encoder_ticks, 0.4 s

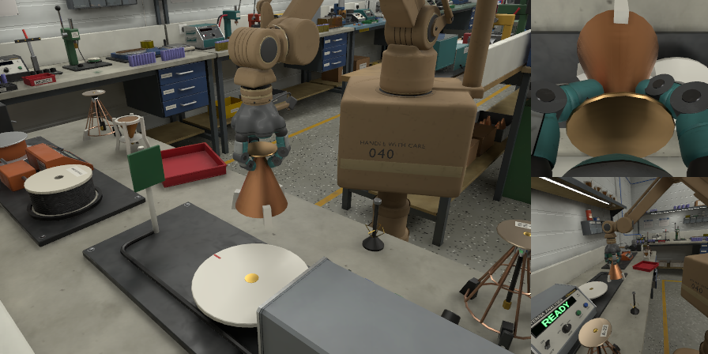R joints 29 48 130 0 91 -60, 581 -301 1162, -1 0 -100, 86 52 -1, 31, tips 0 -26 117, 23 13 117, -23 13 117. Torso joints 357. Camera 1309 -83 1491, -86 -25 -44, -26 97 -4
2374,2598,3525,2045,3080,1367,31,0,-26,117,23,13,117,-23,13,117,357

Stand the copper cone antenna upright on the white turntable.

2314,2735,3380,2047,3074,1372,17,0,-21,114,16,9,114,-16,9,113,357
